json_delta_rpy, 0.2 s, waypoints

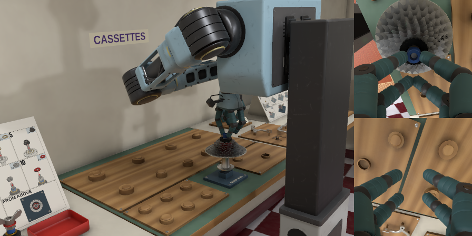R 339 -242 151, 0 0 -100, 94 33 0, 25, tips 19 -21 131, 19 21 131, -19 21 131, -19 -21 131. L 227 -78 160, -1 -2 -100, 97 -26 -1, 13, tips 19 15 131, 19 -14 131, -19 -6 128, -19 6 128. Base. Camera -427 887 530, 66 -71 -27, -74 -67 -4

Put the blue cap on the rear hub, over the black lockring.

{"right": {"position": {"x": -0.1, "y": 0.2, "z": 0.5}, "rotation": {"roll": -0.1, "pitch": 0.3, "yaw": -0.5}, "thumb": {"thumb_x": -0.4, "thumb_y": -0.8, "thumb_z": 0.4}, "index": {"index_x": 0.0, "index_y": 0.3, "index_z": 0.3}, "middle": {"middle_x": 0.0, "middle_y": 0.8, "middle_z": 0.3}, "ring": {"ring_x": 0.0, "ring_y": -0.6, "ring_z": 0.4}}, "left": {"position": {"x": 0.0, "y": 0.1, "z": 0.1}, "grip": 0.00, "thumb": {"thumb_x": 0.0, "thumb_y": -6.8, "thumb_z": -2.5}, "index": {"index_x": 0.5, "index_y": 10.2, "index_z": -3.6}, "middle": {"middle_x": 0.0, "middle_y": 4.4, "middle_z": -1.7}, "ring": {"ring_x": 0.0, "ring_y": -4.9, "ring_z": -2.5}}, "base": {"forward": 0.5, "left": 0.0, "turn_left": 0.0}}
